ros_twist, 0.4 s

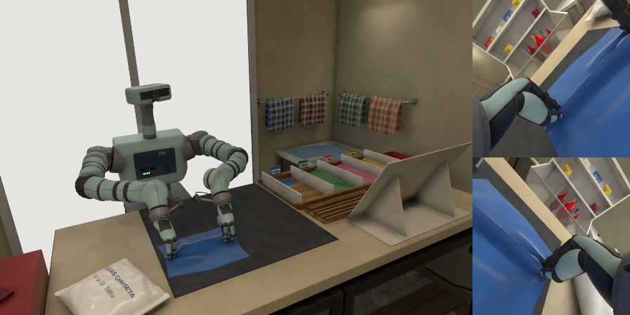R 694 -86 21, 8 -1 -100, 100 -4 8, 0, tips 13 28 105, 18 38 104, 3 36 104. L 692 96 20, 8 -1 -100, -100 4 -8, 0, tips 13 -26 105, 18 -37 104, 2 -38 105. Base. Camera 1530 -236 589, -87 39 -31, 43 90 -5

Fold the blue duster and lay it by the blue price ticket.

right_twist: {linear: {x: -0.002, y: 0.001, z: 0.011}, angular: {x: 0.01, y: 0.02, z: 0.00}}
right_gripper: {position: 0.001}
right_thumb: {thumb_x: 0.000, thumb_y: 0.000, thumb_z: 0.000}
right_index: {index_x: 0.000, index_y: 0.000, index_z: 0.000}
right_middle: {middle_x: 0.000, middle_y: 0.000, middle_z: 0.000}
left_twist: {linear: {x: -0.002, y: 0.000, z: 0.010}, angular: {x: 0.01, y: 0.02, z: 0.00}}
left_gripper: {position: 0.000}
left_thumb: {thumb_x: 0.000, thumb_y: 0.000, thumb_z: 0.000}
left_index: {index_x: 0.000, index_y: 0.000, index_z: 0.000}
left_middle: {middle_x: 0.000, middle_y: 0.000, middle_z: 0.000}
cmd_vel: {linear: {x: 0.000, y: 0.000}, angular: {z: 0.000}}
